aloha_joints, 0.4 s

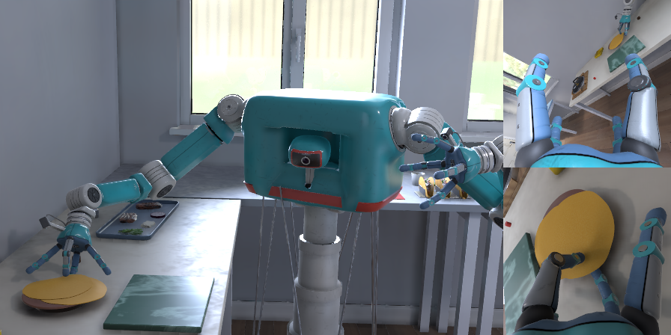R joints 31 38 -11 70 65 -54 146, 628 -365 27, 63 39 -68, -57 -36 -73, 14, tips 0 -14 123, 92 0 112, 0 13 122, -94 0 111. L joints -22 43 50 139 -65 61 -128, 303 360 317, 70 -70 -15, -71 -69 -11, 126, tips 0 73 123, 73 0 123, 0 -73 123, -73 0 123. Torso joints 446. Base. Camera 1505 676 569, -84 -51 -21, -52 85 2
[-0.385, 0.751, 0.865, 2.433, -1.131, 1.064, -2.241, 1.00, 0.000, 0.073, 0.123, 0.073, 0.000, 0.123, 0.000, -0.073, 0.123, -0.073, 0.000, 0.123, 0.533, 0.667, -0.196, 1.227, 1.136, -0.941, 2.554, 0.11, 0.000, -0.014, 0.123, 0.092, 0.000, 0.112, 0.000, 0.013, 0.122, -0.094, 0.000, 0.111, 0.446, 0.000, 0.000, 0.000]

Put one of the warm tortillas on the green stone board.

[-0.385, 0.751, 0.864, 2.433, -1.132, 1.063, -2.241, 1.00, 0.000, 0.073, 0.123, 0.073, 0.000, 0.123, 0.000, -0.073, 0.123, -0.073, 0.000, 0.123, 0.535, 0.666, -0.196, 1.222, 1.137, -0.940, 2.551, 0.01, 0.000, -0.006, 0.123, 0.096, 0.000, 0.108, 0.000, 0.007, 0.124, -0.096, 0.000, 0.109, 0.446, 0.000, 0.000, 0.000]
